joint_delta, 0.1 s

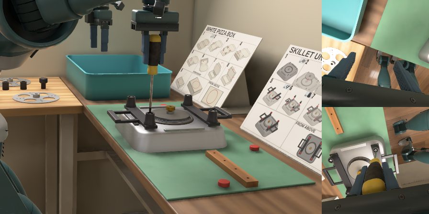R joints 113 44 -101 121 -73 86 -4, 365 -145 1042, 0 0 -100, -98 18 0, 29. L joints 90 67 -81 116 -87 97 -132, 401 296 1011, 1 -1 -100, 0 -100 1, 80. Torso joints 400. Base. Camera -233 -1226 1241, 49 84 -25, 87 -49 6

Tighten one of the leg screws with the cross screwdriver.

R475503525500489514203471 L498500499500498498500500 T502 B500500500
